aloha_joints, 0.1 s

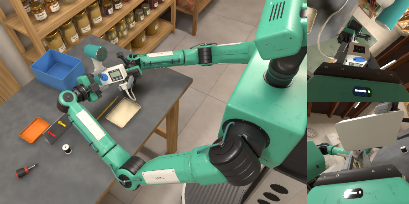R joints 52 16 -57 69 -26 74 -70, 599 63 1035, -40 88 26, 81 47 -34, 28. L joints 48 15 -18 73 105 -90 58, 679 76 1068, -15 -98 -17, 50 -22 84, 58. Torso joints 644. Base. Camera 83 603 1863, 35 -50 -79, -86 -51 -5
[0.841, 0.268, -0.316, 1.278, 1.840, -1.566, 1.011, 0.52, 0.913, 0.286, -0.988, 1.198, -0.455, 1.291, -1.225, 0.26, 0.644, 0.000, 0.000, 0.000]

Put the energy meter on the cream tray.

[0.840, 0.268, -0.316, 1.278, 1.840, -1.566, 1.010, 0.43, 0.918, 0.285, -0.985, 1.196, -0.453, 1.293, -1.221, 0.00, 0.645, 0.000, 0.000, 0.000]
